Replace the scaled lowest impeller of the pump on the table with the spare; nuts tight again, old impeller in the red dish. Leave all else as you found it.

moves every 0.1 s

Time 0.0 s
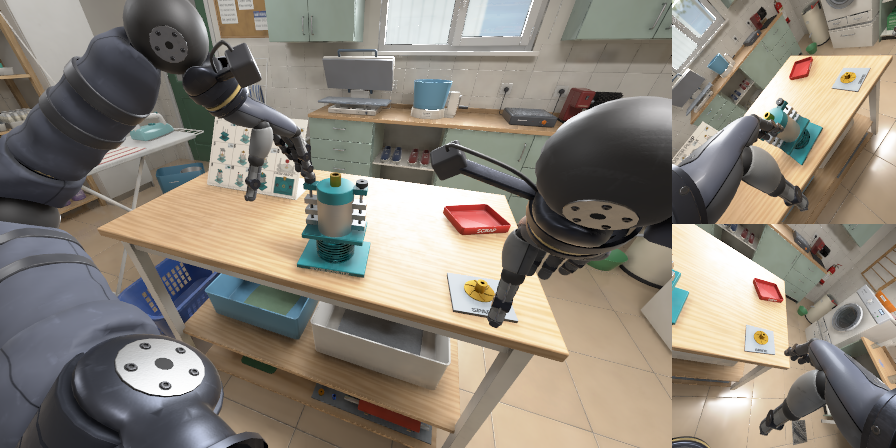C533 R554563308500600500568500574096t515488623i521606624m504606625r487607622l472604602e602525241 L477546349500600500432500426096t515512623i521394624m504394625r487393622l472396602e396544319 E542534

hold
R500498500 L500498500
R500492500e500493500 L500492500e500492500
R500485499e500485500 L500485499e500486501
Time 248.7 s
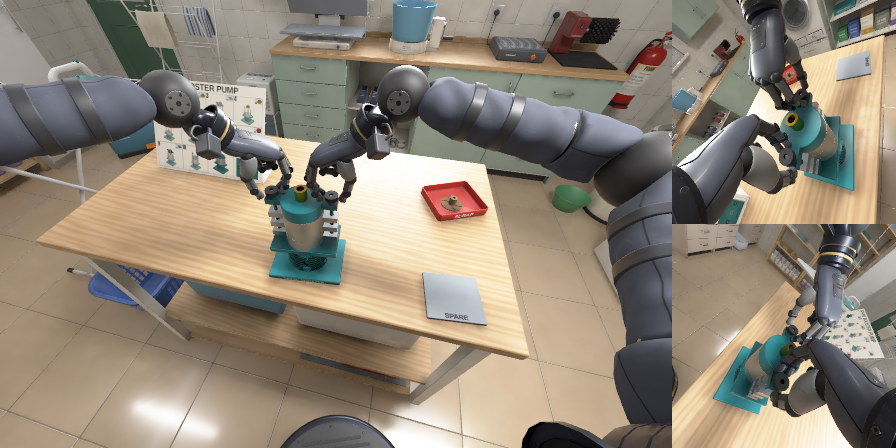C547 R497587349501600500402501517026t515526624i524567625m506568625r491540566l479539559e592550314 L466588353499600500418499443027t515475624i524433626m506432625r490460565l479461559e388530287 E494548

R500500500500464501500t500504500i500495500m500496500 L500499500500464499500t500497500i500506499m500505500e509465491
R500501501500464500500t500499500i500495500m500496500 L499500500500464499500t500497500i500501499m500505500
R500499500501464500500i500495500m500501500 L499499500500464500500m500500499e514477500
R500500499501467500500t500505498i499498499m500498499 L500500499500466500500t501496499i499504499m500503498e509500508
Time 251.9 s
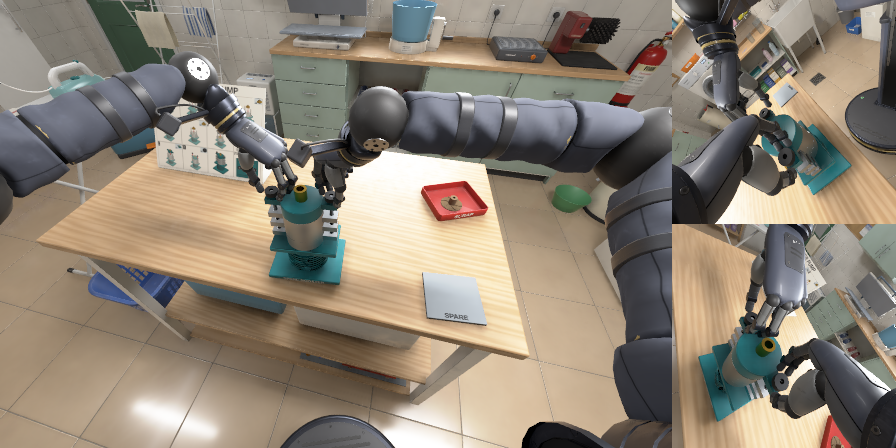C547 R497588349501600500444501583033t515522624i524571625m506570625r490540559l478540553e590543315 L466588353499600500402499518034t514477624i525429625m506428625r490459560l478459552e398544298 E494548

R500499500500452502500m500501500 L500499500500453499500m500501500l501502506e469484474
R500499500500454502500r500500502l501499503 L500498500501455499500t501500500r500500502l501501504e478475477
R500499500500456502500t500506500i500496500m500496500r500500504l500499504 L501498499501457499500t501494500i500504500m500505500r500500503l500500503e487465479
R499499500500460501500t500505500e490524507 L501499498501460499500t501495500
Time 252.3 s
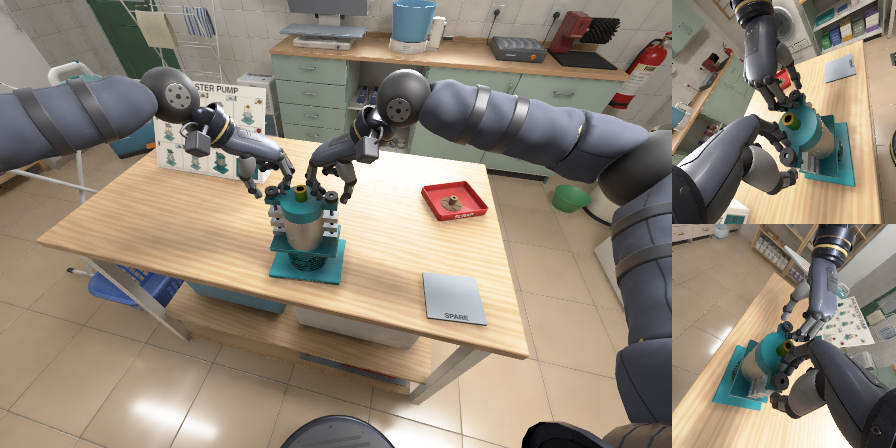C547 R497588349501600500407501537033t515522624i524571625m506571625r490540563l479539557e593549314 L466588353499600500408499460033t515477624i524429625m506429625r490459564l479461558e388533288 E494548

R499499500500463501500t500505500i500496500e482532509 L501499499500463499500i500504500m500505500e499479491
R500500500500464501500t500502500i500496500m500496500 L500499500500464499500t500496500i500504500m500505500e511464492
R500501501500464500500t500499500i500496500m500496500 L499500500500464500500t500496500i500504500m500505500e517461495
R500500500500464500500t500499500i500496500m500496500 L500499499500464500500t500499500i500504500m500500499e513481501
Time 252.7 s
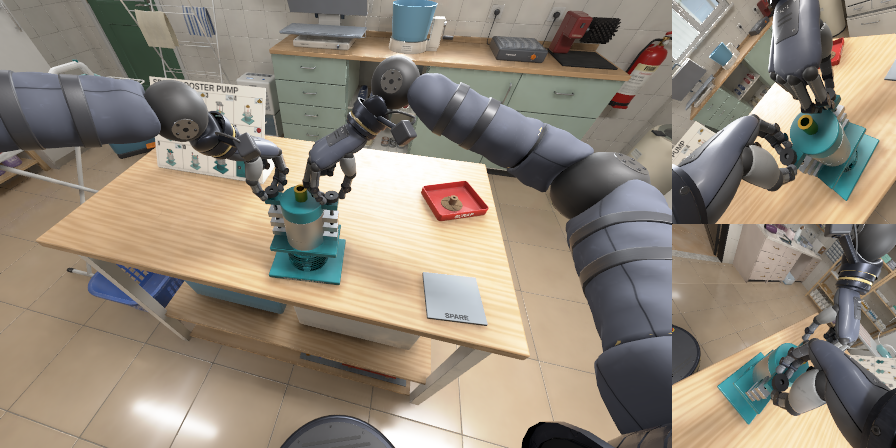C547 R497587349500600500403500474023t515527625i524565625m506565625r490540566l479539559e584557318 L466588353500600500449500414023t515472625i524434625m506435626r490459566l478461559e392519284 E494548

R500499499500469500500i500495500m500501500 L501500499500469500500t501492498i499504499m500504498r500500499e508501508
R499500500500483500500t500508498i499497499m500497498 L499500500500482500500t502480493i498509497m499511495r500500497l501499498
R499500500500499500500t502521494i498492497m500491496r500500498l500501498 L499500500500498500500t504470487i497514494m499517493
R500500500501518500500t502529490i498489496m500488495r500500497l501500497 L500499500500517500500i497514495m499515494r500500497l501499497
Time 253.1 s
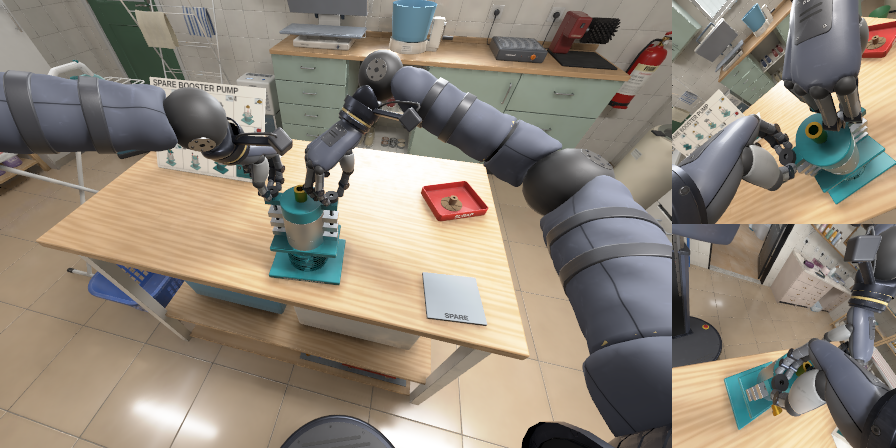C547 R497588349500600499414499450020t515528624i524562625m506563624r490540565l478539559e578558320 L466588353500600500474500403018t516469624i524436625m506436625r490459564l479461558e394519286 E494548

R500500500501531500500t502523493i499491497m500491497l501501497 L500499500500531500500t502471488i498516495m500515494r500500497
R499500500500536500500i499490497m499490497r500500497l501501497 L500499500500537499500t501476491i498513496m500512495l500500498
R499500500499537500500m499490496r500500497 L500499500500537499500t500480493i498512497m501510496r500500497l500500498
R500500500500537500500l500500498 L500499500500537500500l500500498
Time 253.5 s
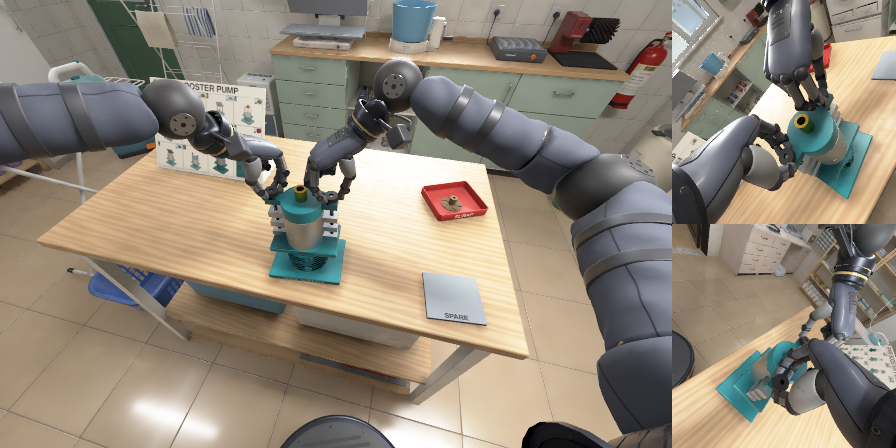C547 R497588349500600500400500491018t515529624i524561625m506563625r490540562l479540556e588557316 L466588353500600499436500423018t516469624i524436625m505437625r490459561l479460555e388528286 E494548

R500500500500538500500i498492497r500500497l500500498 L500500500500538500500t500478492i498512496m501512495r500500497l500499498
R500500500500541500500t502524492i498490497m500489496l500500498 L500500500501541500500t500479493m500511496l500499498e506525513
R500500500500543500500t503527490i498488496m500487495r500501497l500501498e506481497 L500500499501544500500t500476491i498513495m500512495r500499497l500499498
R501500500500545500500t503530488i497487495m500486494l500501498 L500500499500546500500t501472489i498515495m499514494l500499498
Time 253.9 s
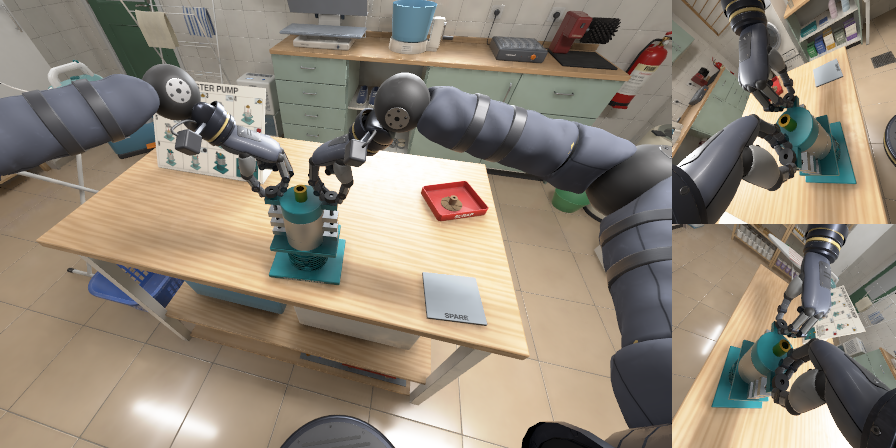C547 R497588349500600500416500555018t515529624i524561625m506563625r491540558l479540553e593551314 L466588353500600500402500480018t515469624i524436625m506436625r490459558l478459552e390539291 E494548

R500500500500548500500 L500500500500547500500t502471488m500515494
R500500500500550500500i497486495m499485493r499501499l500501499e476485510 L500500500500549500500t503474490i498513496m500514494r499499499l500499499e538510526
R501500500500553500500r499501499 L500500499500553500500t502477492i497512496m500512495
R501500500500555500500 L500500499500555501500t502480493i497510497m500511496r499499499e554500525
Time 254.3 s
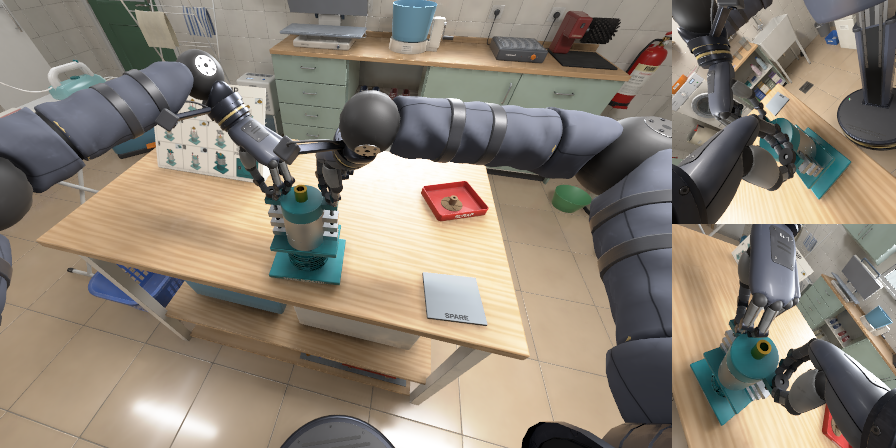C547 R497588349500600500476500597018t515530624i524562625m507564625r490542557l478542551e584545318 L466588353501600500415500552018t515469624i524436625m506436625r490458556l478458551e407545303 E494548

R500500500500556500500e452487513 L500500499500555501500t502478492i497511496m500512495r500499499
R501500499500545500500t501517495i499492498m499491497e460480507 L500499499500545501500t501488496i499506498m500507497r500499500
R501500499500522500500t500502500i500499500m500499500e479481501 L500500499500523501500t500499500i501501500m500501500r500500501
R501499499500495499500t500499500i500502500m500501500 L499499499500496501500t500501500i501499500m500498500r500501500
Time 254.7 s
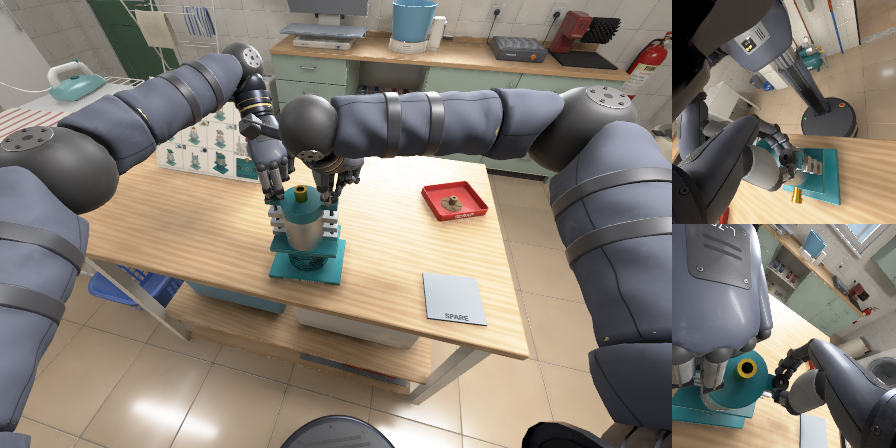C547 R497588349499600500536500593019t515528624i524562625m506564625r490542557l478542551e569538321 L466588353501600500460501592020t515471624i524436625m505436625r490457556l478458551e425544309 E494548

R500500499500469499500t500498500i500503500m500503500 L499499499500469501500t499502500i500497500m500497500
R500500499499452500500t500497500i500504500m500504500e544505489 L499500499500451501500t500502500i500496500m500496500e448500483
R500500499499445500500t499495499i500506500m500506500r500500502l500499501 L499500499500445501500t500505500i500494500m500495500r500501502l500501501
R500499498500445501500i499506500m500504500r500500504l500498503 L500499499500445500500t501505500i500496500r500501506l500502504
